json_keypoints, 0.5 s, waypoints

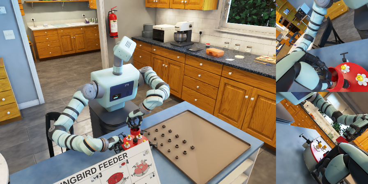R 485 -231 41, -4 42 -91, -8 90 42, 0, tips 18 37 68, 15 40 105, 5 37 63. L 502 -141 152, 0 0 -100, 64 77 0, 18, tips 13 -22 104, 21 -52 105, 6 -54 105. Base. Camera 1172 -575 752, -74 50 -45, 57 82 -1
{"right": {"points": [489.7, -281.4, 149.9, 486.1, -239.7, 37.1, 484.4, -221.7, 45.5], "thumb": [17.6, 37.2, 67.6], "index": [14.8, 40.1, 104.6], "middle": [4.9, 36.6, 62.9]}, "left": {"points": [502.2, -140.5, 272.0, 514.7, -126.3, 152.0, 490.3, -155.6, 152.0], "thumb": [12.9, -22.1, 104.0], "index": [20.5, -52.3, 105.1], "middle": [5.8, -53.6, 105.0]}, "base": [0.0, 0.0, 0.000]}

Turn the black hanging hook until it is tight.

{"right": {"points": [490.0, -281.1, 149.7, 486.5, -239.7, 36.7, 484.9, -221.6, 45.2], "thumb": [18.2, 37.2, 67.2], "index": [13.9, 40.2, 104.3], "middle": [4.9, 36.6, 62.8]}, "left": {"points": [502.3, -140.7, 271.7, 517.9, -122.7, 151.8, 487.4, -159.2, 151.7], "thumb": [13.0, -16.4, 104.3], "index": [20.6, -58.8, 105.3], "middle": [5.8, -59.7, 105.3]}, "base": [0.2, -0.1, 0.001]}
